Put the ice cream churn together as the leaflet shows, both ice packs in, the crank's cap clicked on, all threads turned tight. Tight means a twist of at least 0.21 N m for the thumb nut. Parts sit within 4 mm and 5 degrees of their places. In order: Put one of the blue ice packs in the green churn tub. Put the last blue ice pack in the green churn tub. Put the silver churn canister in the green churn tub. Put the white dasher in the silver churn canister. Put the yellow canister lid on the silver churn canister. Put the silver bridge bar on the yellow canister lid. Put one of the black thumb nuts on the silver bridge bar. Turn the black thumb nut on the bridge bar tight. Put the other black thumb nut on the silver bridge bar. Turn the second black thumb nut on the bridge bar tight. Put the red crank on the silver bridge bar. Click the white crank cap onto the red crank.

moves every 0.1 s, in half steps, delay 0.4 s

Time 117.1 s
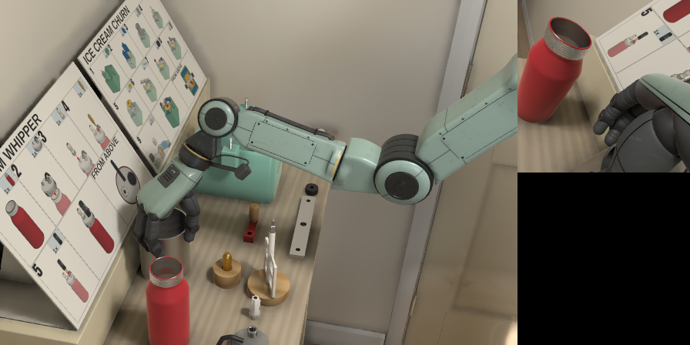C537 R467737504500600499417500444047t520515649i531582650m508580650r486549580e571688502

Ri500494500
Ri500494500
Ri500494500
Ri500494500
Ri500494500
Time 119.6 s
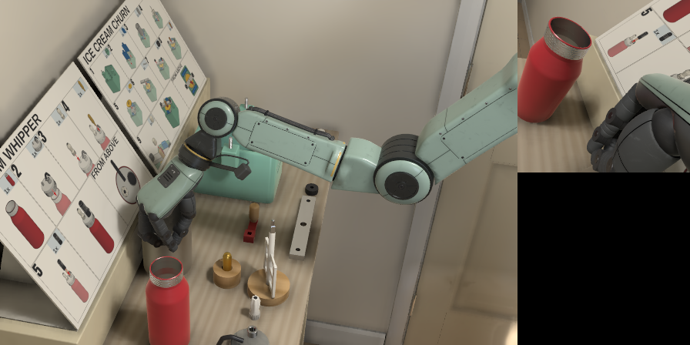C537 R467737504500600499417500444000t519545645i529555649m507561645r486552566e571688502

R498468501t500470504i505547507m501539505r500498506
R497464504t500458501i502563501m500551501r500497509
R498466510502498499500t501467499i502548498m499538498
R498476517502488499500t501478497i497525496m499523496r500499507
R496486522500478500500i497512497r500499506
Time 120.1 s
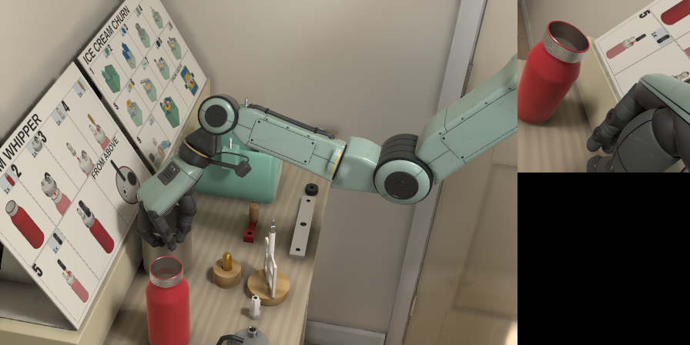C537 R466733504500600499417500444031t519526650i533572653m509580653r486551568e570688502

R494492528500474500500
R495494530500476500500
R494494528500478500500r500500501
R494494528500478500500
R492494529500476500500
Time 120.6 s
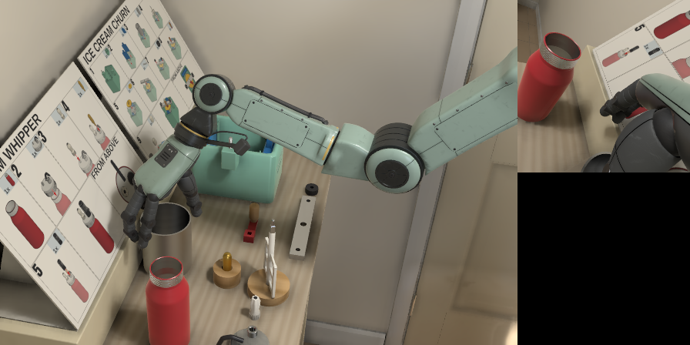C537 R466727509500600501426501433113t520490648i531621650m508622650r486548579e565682507

R494496528500476500500
R495496530500478500500
R496494527500480500500
R497494515500488500500
hold
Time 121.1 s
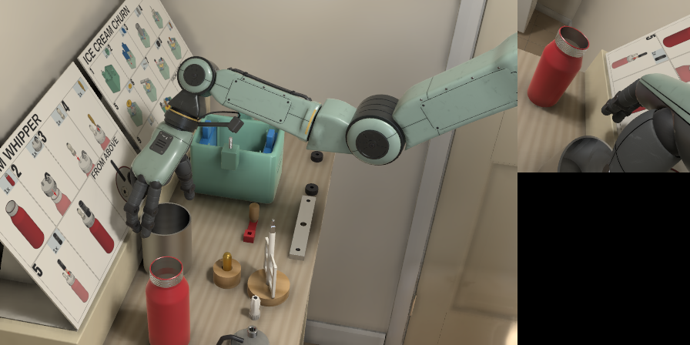C537 R464726517500600500443500418114t520490648i530622650m508623650r486548580e557672514

hold
hold
R500520500
R502536499t500504501m500498500
R502538499t500505501i500496500m500495500
